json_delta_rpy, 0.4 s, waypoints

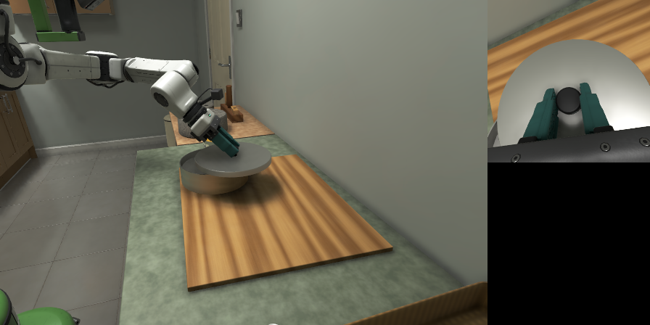R 823 50 134, 68 -18 -71, -26 -97 -1, 31. Base. Camera 708 -684 429, 18 89 -41, 98 -20 -2

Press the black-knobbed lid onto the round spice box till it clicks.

{"arm": {"position": {"x": -44.1, "y": 65.1, "z": -5.2}, "rotation": {"roll": 0.0, "pitch": 0.1, "yaw": 0.0}, "grip": 0.22}}
